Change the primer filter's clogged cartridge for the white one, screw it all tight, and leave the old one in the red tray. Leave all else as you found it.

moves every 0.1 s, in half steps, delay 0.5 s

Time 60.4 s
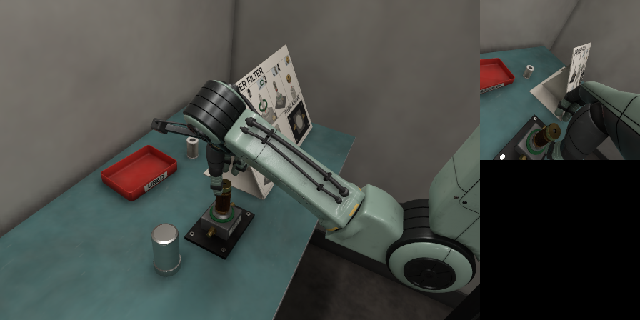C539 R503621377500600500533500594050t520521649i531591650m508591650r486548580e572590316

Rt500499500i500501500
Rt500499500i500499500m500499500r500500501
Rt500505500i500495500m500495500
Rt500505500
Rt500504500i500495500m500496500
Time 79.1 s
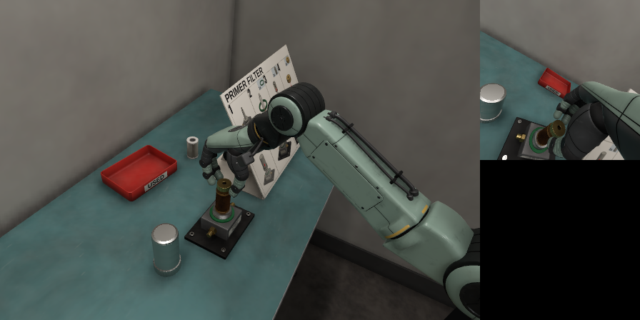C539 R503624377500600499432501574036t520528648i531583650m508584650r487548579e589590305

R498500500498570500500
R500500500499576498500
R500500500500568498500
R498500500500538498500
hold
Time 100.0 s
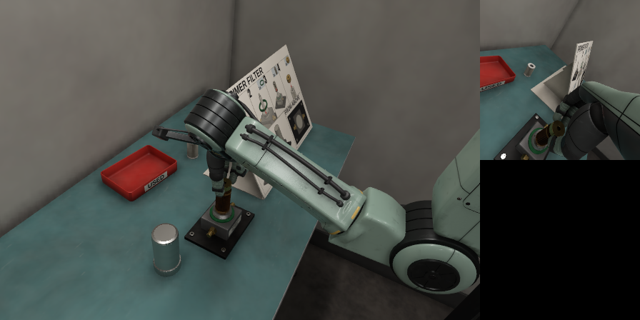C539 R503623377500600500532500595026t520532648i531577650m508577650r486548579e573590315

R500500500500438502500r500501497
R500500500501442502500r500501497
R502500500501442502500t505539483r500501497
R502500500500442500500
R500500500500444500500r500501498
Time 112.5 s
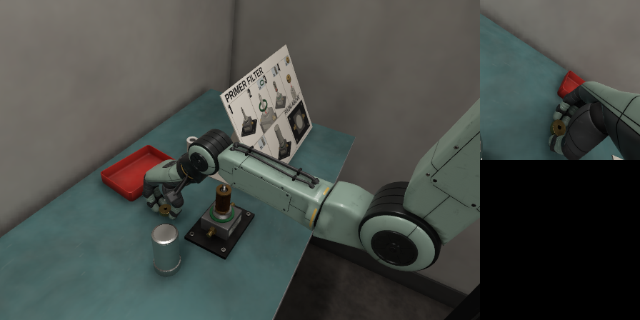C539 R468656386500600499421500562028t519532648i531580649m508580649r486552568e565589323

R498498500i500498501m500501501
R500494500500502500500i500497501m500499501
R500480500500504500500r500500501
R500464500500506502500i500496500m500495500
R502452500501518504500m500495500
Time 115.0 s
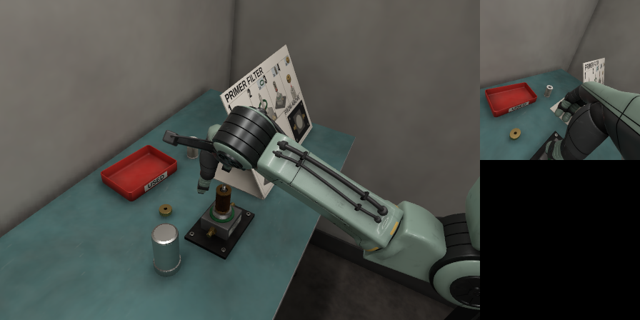C539 R494618378475596513516491598050t519521649i530590650m508591650r486548580e585590311

R506540501498536508500
R497552505498534508500
R492552506500532508500
R492550506501526506500
R495548505499518504500
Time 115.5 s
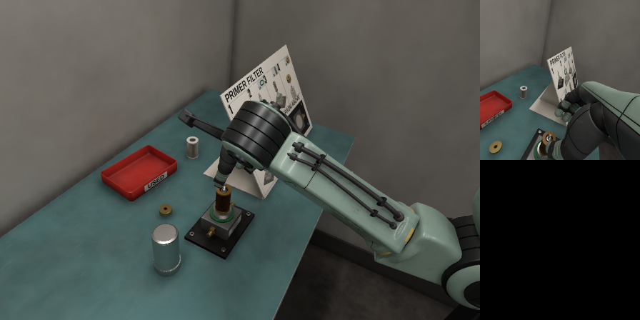C539 R505612374472594521548495587050t519521649i530590650m508591650r486548580e588590310

R495540505
R495528505
R497514503
R500506500
hold
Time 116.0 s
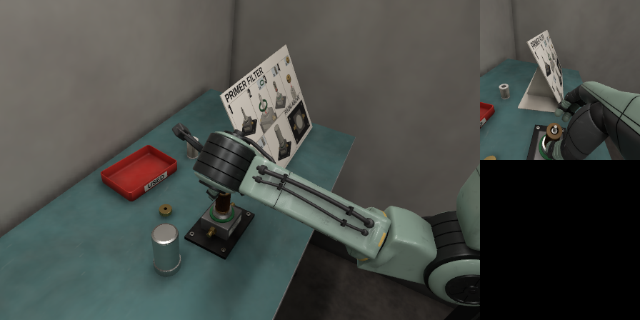C539 R504626376473592529572499570050t519521649i530590650m508591650r486548580e583590312

hold
hold
R500498500500502500500
Rt500504500i500495500m500496500
R500500500t500506500i500494500m500495500
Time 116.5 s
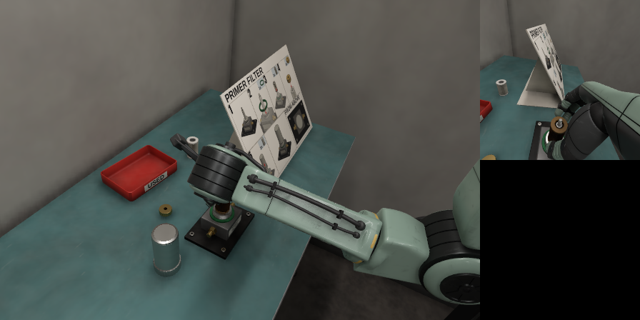C539 R503631377473592529573500568050t519521649i530590650m508591650r486548580e581590312

Ri500494500m500495500
Rt500504500i500494500m500495500
Rt500504500i500494500m500495500
Rt500504500i500494500m500495500
Rt500504500i500493500m500495500
Rt500504500i500493500m500495500
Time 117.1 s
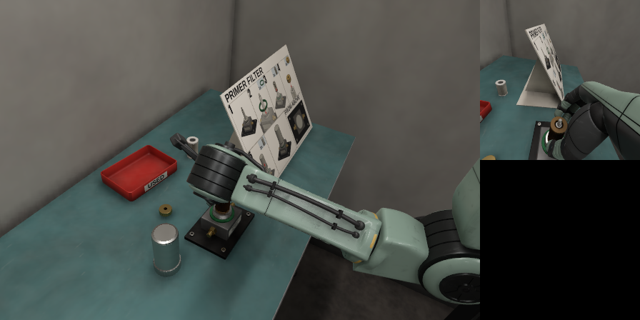C539 R503631377473592530574500568043t520525649i530586650m508587650r486548580e581590312

Rt500499500i500499499m500495500
R500500500t500503499i500495498m500498499
Rt501511498i499492498m500496498r500500498
Rt501516497i499490498m500495498r500500496
Rm500495498
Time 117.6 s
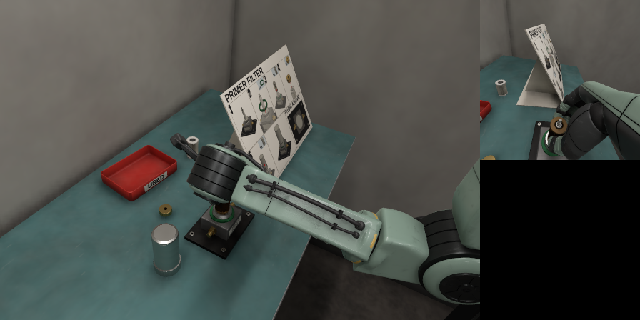C539 R503631377473592530574500568029t520530649i530578651m508580650r486548580e581590312

Rm500494498r500500496
Ri498490497r500500497
Rr500500497
Rr500501497
hold
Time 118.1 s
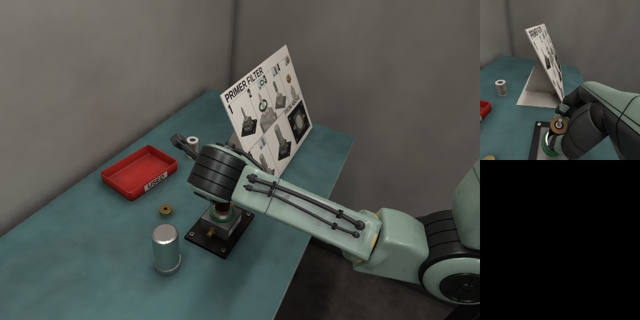C539 R503631377473592530574500568025t520532649i531576651m508577650r486548577e581590312

Rr500501497
hold
R500498498t502514496r500501497
hold
hold
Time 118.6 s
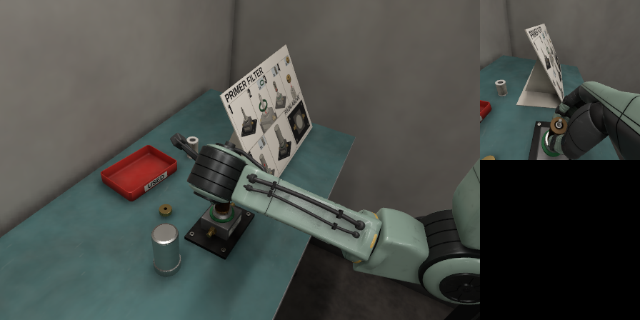C539 R503631377473592530574500568025t519532649i531576651m508577650r486549572e581590312

R500500500r500501499
R500498500
R500488500
R500474500
R500464500
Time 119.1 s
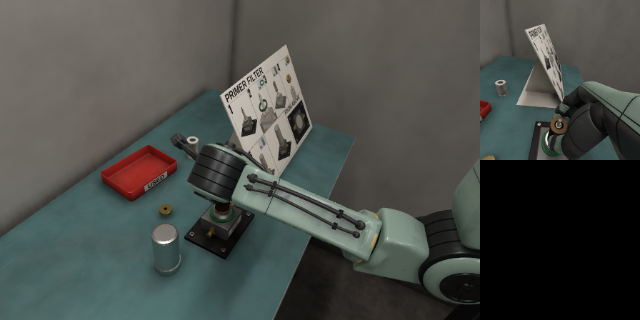C539 R503631377473592530574500568025t520532649i531576651m508577650r486551568e581590312

R500458500
R500450500
R500442500
R500436500500496500500t502516496
R500434502500494500500t502518496i498489497m500493497
R500452502500492500500t502519495i498488497m500492497
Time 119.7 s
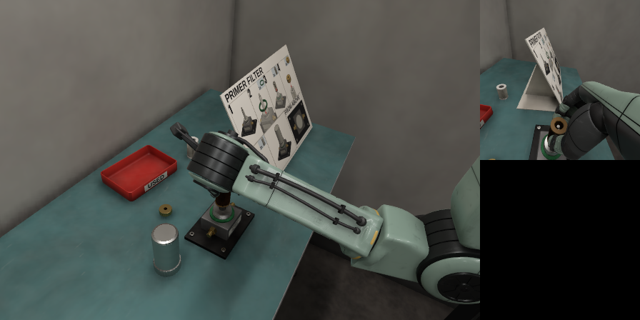C539 R503625377473592530574500568025t520532649i531576651m508577650r486551567e580590312

R495478505500490500500t502520495
R476518521500488498500t502517496i498489497m499493498
R454548538500486498500t502514497i499491497m499495498
R436552550500488500500t502516496i499490497m500494498
R427542556500488500500t502518495m500493497
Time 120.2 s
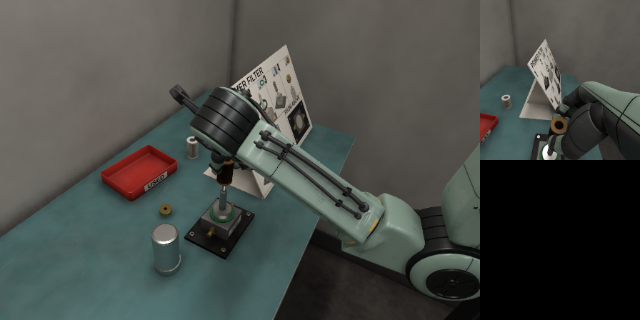C539 R503608377471591529571500570025t520532649i531576651m508577650r486551567e577590313

R422532559500486500500t503520495i498489497
R422526559500486500500t503521494i498488496m500492497
R422522559500486502500
R421522561500486502500
R421524561500486500500
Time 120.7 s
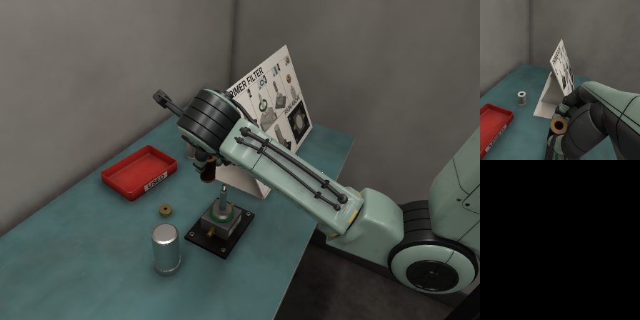C539 R492616386470592525563500578025t520532649i532575651m508577650r486551567e572590315

R422526559500488500500
R427526556501488502500
R432526551501488502500
R444526544500490500500
R452526536500490500500
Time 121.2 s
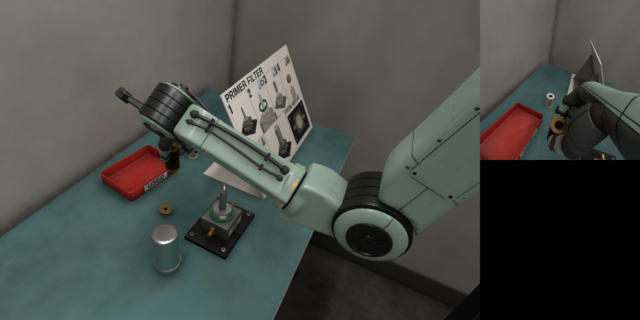C539 R470623402468593519552500586024t520532649i532575650m508577650r486551567e554586325

R465530526501492502500
R477530517501494502500
R490518508
hold
Rt503517496i497490497m499494498
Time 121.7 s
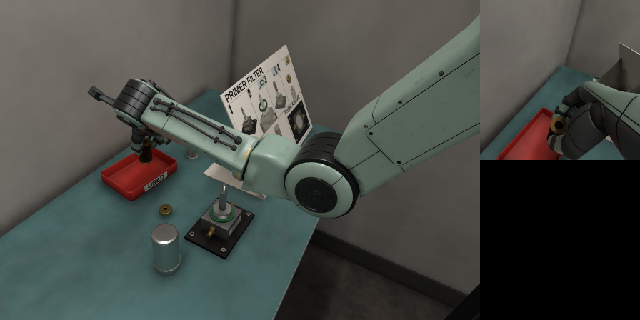C539 R451631415466593515542500591024t520532649i532575650m508577650r486551567e538578335

Rt502514496i497491497m499495498
R500504500
R500518500
R500532500
R500540500
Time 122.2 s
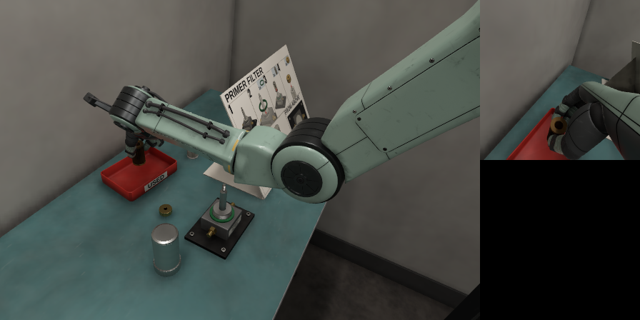C539 R447635419465593514539500592024t520532649i532575650m508577650r486551567e533574339

R500540500t502516496
R500534500t502518496i499490497m500494498
R500522500t502520495i499489496m500493497
R500512498t502521494i498488496
Rt501515497i498491498m500495499
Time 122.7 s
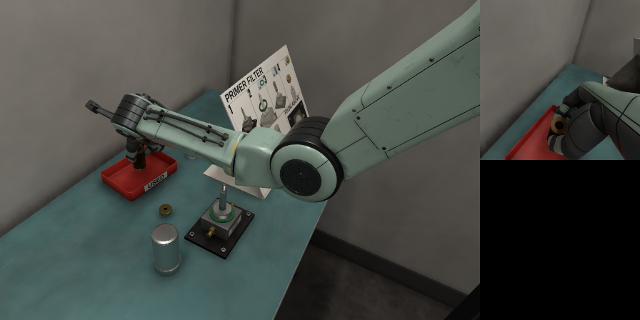C539 R447641419465593514539500592025t520531648i530575650m508576649r486551567e533574339

hold
R500500500
Rt501511498i499493498m500496499
Rt500504499i500498499m500499499
R500500500t500500499i500501500m500501500
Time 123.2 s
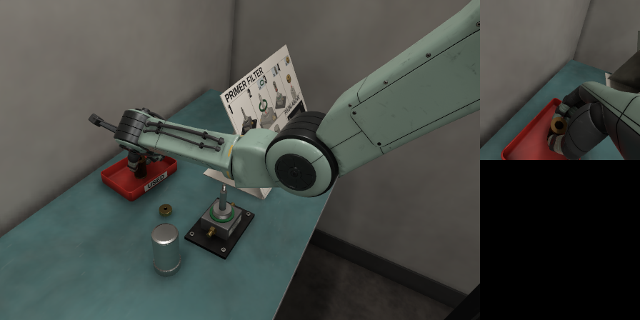C539 R447647419465592515539500592024t520532648i531575650m508576649r486551567e531573340

Rt500500499
Rt500499500i500501500m500501500
Ri500501500m500501500
Rt500497500i500503500m500503500
Rt500494500i500507500m500507500r500499503
Rt500492500i500511499m500510500r500497507
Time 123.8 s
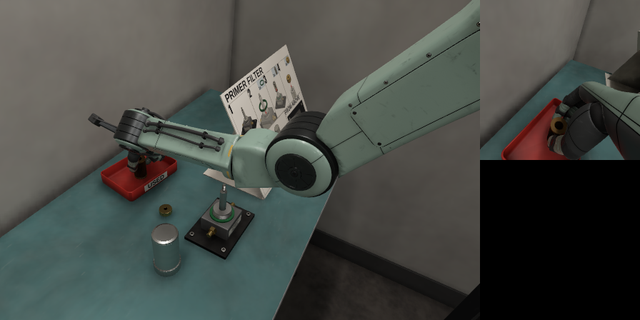C539 R447647419465593515539500592027t520531649i531577651m508577650r486551567e531573340

Rt500493500i500510499m500509500r500497508
Rt500496500r500499507
Rt500499500r500500505
Rt500501500
R500498500r500500502
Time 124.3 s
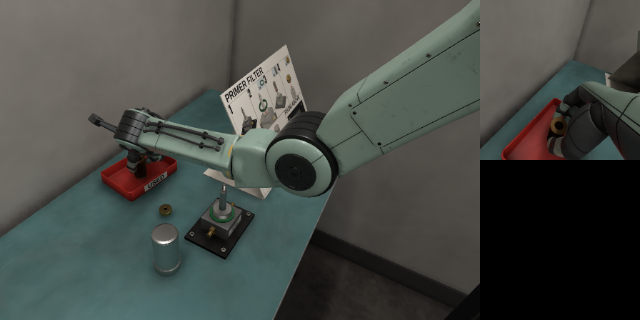C539 R447647419465593515539500592035t520527649i531581651m508582650r486551568e531573340

R502494500
R504482499
R505472497
R507464496498506500500
R507456496499512498500
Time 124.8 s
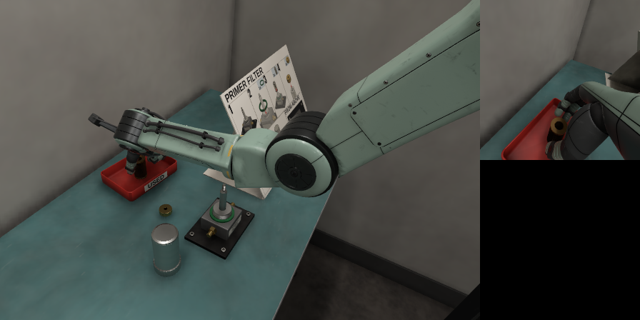C539 R447647419465592515539500592050t520521649i531591650m508590650r486548578e531573340

R512452503499516498500
R519452513499518498500
R534466529497520495500
R546482546497522495500
R551498560497524497500
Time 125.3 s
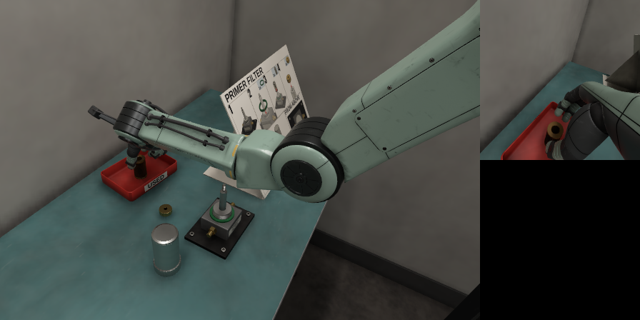C539 R448641418465593515541501591050t520522649i531591650m508590650r486548579e533574339

R554508567497528497500
R556512565497528495500
R555512561499526496500
R549514551499522496500
R546514540499520496500
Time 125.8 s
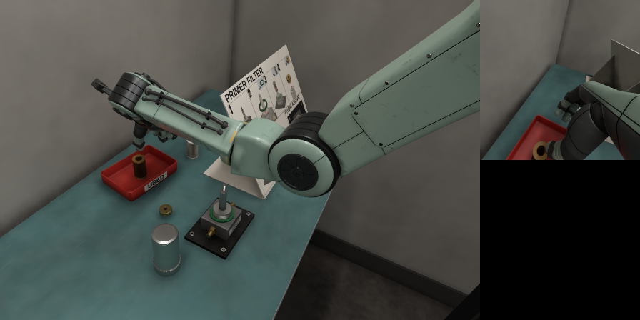C539 R455631424471594519556501583050t520522649i531591650m508590650r486548579e532573342

R540512530499518498500
R532510522499514498500
R518506511
hold
R500500500
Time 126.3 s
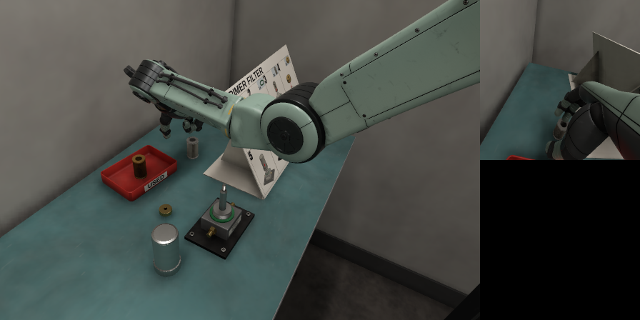C539 R470635441479595522575501567050t520522649i531591650m508590650r486548579e529566353

hold
R500502500
R503516497
R504530493
R507538489
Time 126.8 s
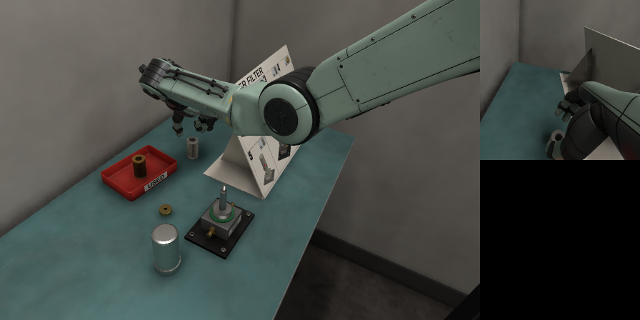C539 R477637447483596523581500559050t520522649i531591650m508590650r486548579e528563357

R504538491
R504532491
R503522495
R503512497
hold
